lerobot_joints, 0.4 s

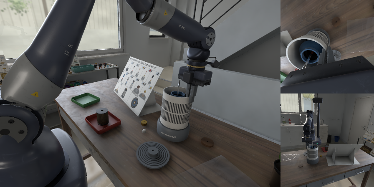R joints 12 42 66 0 72 -7, 580 -115 201, 0 0 -100, -10 -99 0, 5. Torso joints 570. Base. Camera 104 -372 438, 59 70 -40, 77 -64 3
{"j1.pos": 12.4, "j2.pos": 42.0, "j3.pos": 65.7, "j4.pos": -0.3, "j5.pos": 72.4, "j6.pos": -6.5, "grip.pos": 4, "t1.pos": 569.9, "forward.pos": 0.0, "left.pos": 0.0, "turn_left.pos": 0.0}

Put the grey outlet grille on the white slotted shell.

{"j1.pos": 12.3, "j2.pos": 42.1, "j3.pos": 65.8, "j4.pos": -0.3, "j5.pos": 72.3, "j6.pos": -6.4, "grip.pos": 24, "t1.pos": 569.7, "forward.pos": 0.2, "left.pos": 0.1, "turn_left.pos": 0.0}
